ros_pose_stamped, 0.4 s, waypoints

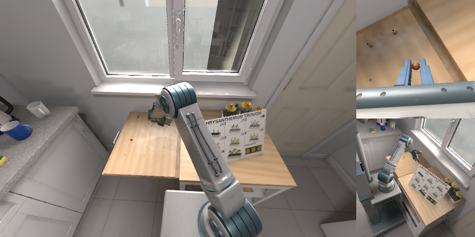R 634 262 79, 52 -23 -82, -41 -91 0, 15. Base. Head 3 46. Camera 4 154 769, 70 3 -72, 5 -100 0
pose: {position: {x: 0.6335, y: 0.2624, z: 0.0793}, orientation: {x: 0.933, y: -0.201, z: 0.292, w: 0.061}}
gripper: {position: 0.0148}
base: {forward: 0.0000, left: 0.0000, turn_left: 0.000}
head: {pan: 0.049, tilt: 0.798}

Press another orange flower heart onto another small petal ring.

pose: {position: {x: 0.6539, y: 0.1149, z: 0.1285}, orientation: {x: 0.917, y: -0.265, z: 0.286, w: 0.081}}
gripper: {position: 0.0121}
